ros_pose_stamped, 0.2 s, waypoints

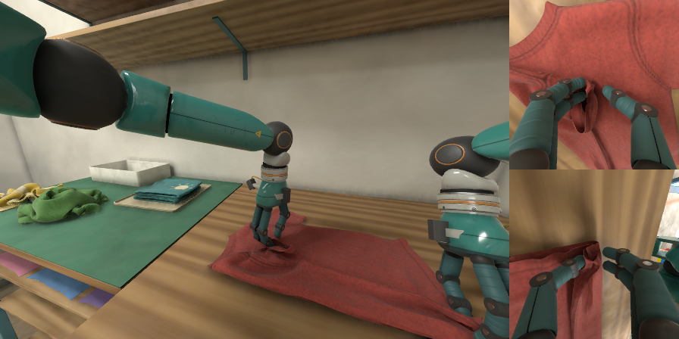R 450 -209 26, -44 0 -90, -90 -1 44, 24, tips 0 -21 145, 12 20 147, -12 20 147. L 557 97 27, 0 1 -100, 87 -49 0, 24, tips 0 21 146, 12 -21 147, -12 -20 147. Base. Head 18 14. Camera 197 28 286, 92 29 -24, 30 -95 0
right_pose: {position: {x: 0.4503, y: -0.2091, z: 0.0264}, orientation: {x: 0.691, y: -0.686, z: -0.160, w: 0.161}}
right_gripper: {position: 0.0238}
right_thumb: {thumb_x: 0.0000, thumb_y: -0.0205, thumb_z: 0.1454}
right_index: {index_x: 0.0115, index_y: 0.0204, index_z: 0.1465}
right_middle: {middle_x: -0.0115, middle_y: 0.0204, middle_z: 0.1468}
left_pose: {position: {x: 0.5568, y: 0.0968, z: 0.0273}, orientation: {x: -0.864, y: -0.503, z: -0.001, w: 0.003}}
left_gripper: {position: 0.0242}
left_thumb: {thumb_x: 0.0000, thumb_y: 0.0211, thumb_z: 0.1459}
left_index: {index_x: 0.0115, index_y: -0.0205, index_z: 0.1468}
left_middle: {middle_x: -0.0115, middle_y: -0.0200, middle_z: 0.1465}
base: {forward: 0.0000, left: 0.0000, turn_left: 0.000}
head: {pan: 0.305, tilt: 0.247}

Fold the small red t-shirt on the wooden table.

right_pose: {position: {x: 0.4526, y: -0.2090, z: 0.0304}, orientation: {x: 0.692, y: -0.688, z: -0.152, w: 0.155}}
right_gripper: {position: 0.0394}
right_thumb: {thumb_x: 0.0000, thumb_y: -0.0312, thumb_z: 0.1454}
right_index: {index_x: 0.0115, index_y: 0.0264, index_z: 0.1465}
right_middle: {middle_x: -0.0115, middle_y: 0.0264, middle_z: 0.1468}
left_pose: {position: {x: 0.5587, y: 0.0959, z: 0.0323}, orientation: {x: -0.864, y: -0.503, z: -0.001, w: 0.003}}
left_gripper: {position: 0.0357}
left_thumb: {thumb_x: 0.0000, thumb_y: 0.0271, thumb_z: 0.1459}
left_index: {index_x: 0.0115, index_y: -0.0261, index_z: 0.1468}
left_middle: {middle_x: -0.0115, middle_y: -0.0259, middle_z: 0.1465}
base: {forward: 0.0002, left: 0.0000, turn_left: 0.000}
